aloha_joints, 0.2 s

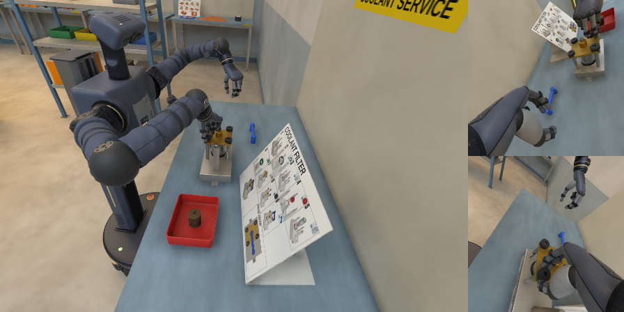R joints 111 46 -93 123 110 -55 -2, 391 -48 1002, 0 0 -100, 20 98 0, 22, tips 13 27 124, 24 64 126, 6 65 125, -10 43 56, -22 42 51. L joints 132 82 -107 119 109 -72 -2, 429 299 1044, 0 0 -100, -76 66 0, 33, tips 15 -23 124, 24 -71 125, 7 -71 125, -9 -40 66, -21 -39 60. Torso joints 591. Base. Camera 571 -768 1497, -7 78 -62, 99 14 6
[2.312, 1.428, -1.864, 2.078, 1.902, -1.255, -0.027, 0.35, 0.015, -0.023, 0.124, 0.024, -0.071, 0.125, 0.007, -0.071, 0.125, -0.009, -0.040, 0.066, -0.021, -0.039, 0.060, 1.945, 0.809, -1.628, 2.151, 1.923, -0.966, -0.029, 0.23, 0.013, 0.027, 0.124, 0.024, 0.064, 0.126, 0.006, 0.065, 0.125, -0.010, 0.043, 0.056, -0.022, 0.042, 0.051, 0.591, 0.000, 0.000, 0.000]

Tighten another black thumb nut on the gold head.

[2.311, 1.427, -1.865, 2.077, 1.901, -1.255, -0.027, 0.35, 0.016, -0.023, 0.124, 0.024, -0.071, 0.125, 0.007, -0.071, 0.125, -0.010, -0.040, 0.066, -0.022, -0.039, 0.059, 2.072, 0.800, -1.720, 2.265, 1.662, -0.942, 0.538, 0.07, 0.016, 0.045, 0.119, 0.021, 0.053, 0.123, 0.006, 0.057, 0.123, -0.010, 0.043, 0.056, -0.021, 0.042, 0.051, 0.591, 0.000, 0.000, 0.000]
